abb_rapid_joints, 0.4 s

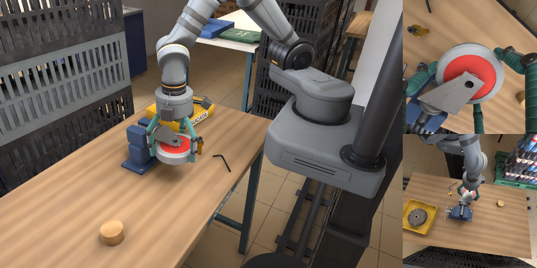R joints 35 -87 36 110 -10 40 -35, 408 191 111, 0 0 -100, -98 22 0, 122. Torso joints 871. Base. Camera -8 778 649, 41 -73 -55, -86 -50 2
MoveAbsJ [34.8,-86.9,35.8,110.2,-10.2,39.6,-35.4], vmax, fine, tool0;
g_MoveTo 122.2;
Set_torso [870.6];
Set_base [0.0,0.0,0.0];

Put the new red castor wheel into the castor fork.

MoveAbsJ [34.7,-86.6,35.7,110.0,-10.5,39.8,-35.5], vmax, fine, tool0;
g_MoveTo 110.0;
Set_base [0.0,0.1,0.0];
